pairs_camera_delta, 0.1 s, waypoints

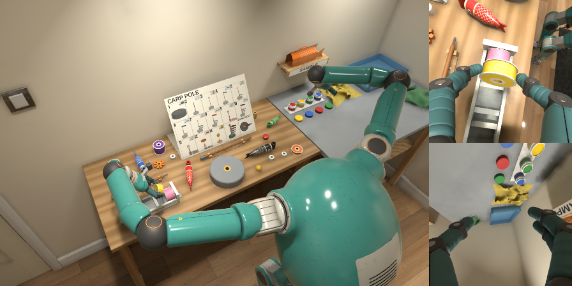R 535 -266 1508, 48 8 87, -64 -65 41, 84, tips 0 -49 145, 12 47 147, -12 57 147. L -229 186 1245, 47 38 80, 60 52 -60, 59, tips 0 31 145, 12 -34 149, -12 -57 147. Base. Camera 1151, 0 -68 -73

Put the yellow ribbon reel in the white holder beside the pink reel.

R: position x=+0 y=+0 z=+0 grip=+1 index index_x=+0 index_y=+1 index_z=+1 middle middle_x=+0 middle_y=+0 middle_z=+0 | L: position x=+1 y=+12 z=+21 rotation rx=+0.0 ry=-0.1 rz=+0.1 grip=-15 thumb thumb_x=+0 thumb_y=-10 thumb_z=-2 index index_x=+0 index_y=+17 index_z=-3 middle middle_x=+0 middle_y=+0 middle_z=+0 | base forward=+0 left=+0 turn_left=+0.0
